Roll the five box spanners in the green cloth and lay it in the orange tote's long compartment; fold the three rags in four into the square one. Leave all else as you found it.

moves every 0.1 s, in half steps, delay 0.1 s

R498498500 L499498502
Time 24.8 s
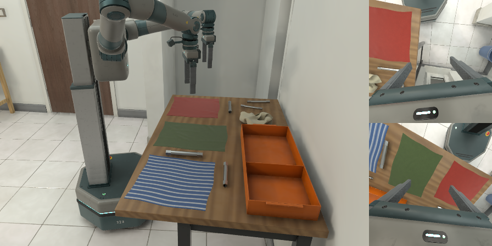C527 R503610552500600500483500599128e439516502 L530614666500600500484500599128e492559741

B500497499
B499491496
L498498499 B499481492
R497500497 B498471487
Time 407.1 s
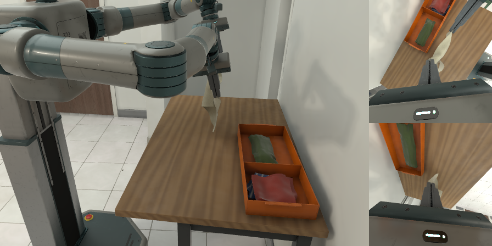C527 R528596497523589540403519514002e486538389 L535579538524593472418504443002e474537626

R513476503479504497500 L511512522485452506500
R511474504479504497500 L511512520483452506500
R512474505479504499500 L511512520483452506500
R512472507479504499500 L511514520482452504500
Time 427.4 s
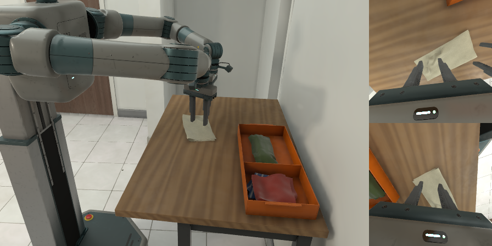C527 R511637521501600508418496557054e492550435 L523638559493600498474496403054e475555624

R468496522497542495504 L505494488503478503504
R468496522498540492500 L505494488503478503500
R468496522498540492504 L505494488503478503504
R468496522500540492500e497490532 L505496488503478503500
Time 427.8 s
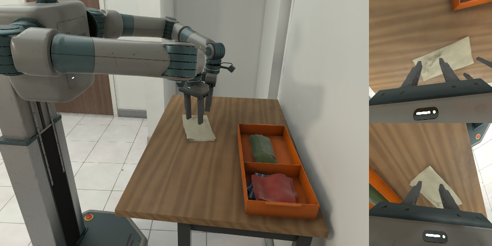C527 R507637525506600505432500574062e492549439 L525637557491600498486497401062e477555622

R468496522501542494504e497492530 L505496488503478503504
R468496522501542494500 L505496488503478503500
R473498517501536494500 L504496491502482501500
R480498511
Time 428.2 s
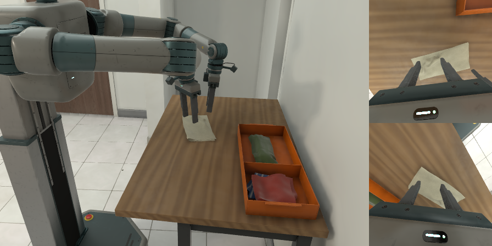C527 R502637529510599504450502587066e492548444 L526637556489599498498498400066e478555620

L499496496
L497496497500498500500
hold
hold
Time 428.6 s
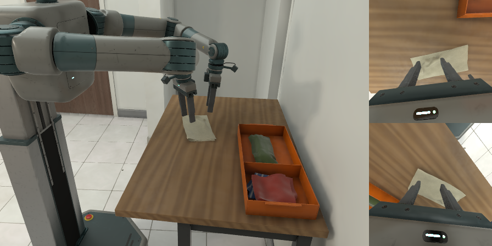C527 R501637529512599503454502589066e491548445 L526637555489599498500498400066e479555620

hold
hold
hold
R498498500
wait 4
R499502502502504500500 L497502495
R498506509502510500500 L496506491500498500500
